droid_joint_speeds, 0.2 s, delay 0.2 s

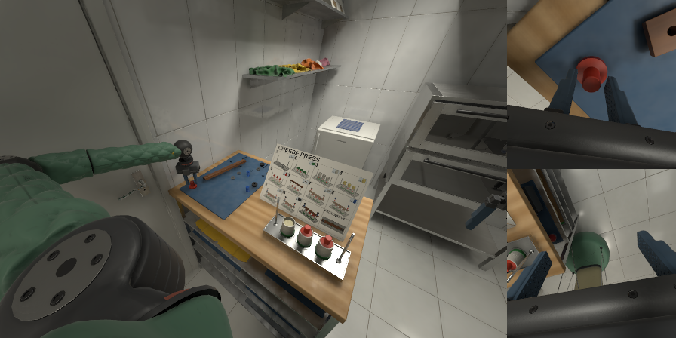R joints 92 53 -81 118 -84 98 -114, 670 -213 1200, 0 0 -100, 0 -100 0, 110. L joints 101 107 -115 105 -97 77 46, 442 813 946, 0 0 -100, 73 -69 0, 36. Torso joints 764. Base. Head 42 34. Camera 125 63 1541, 61 55 -57, 67 -74 0

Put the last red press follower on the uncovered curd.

[0.00, 0.00, 0.00, 0.00, 0.00, 0.00, 0.00, 0.00, 0.00, -0.01, 0.00, -0.01, 0.01, 0.00, -0.03, 0.67, 0.000, 0.000, 0.000, 0.00, 0.00, 0.00]
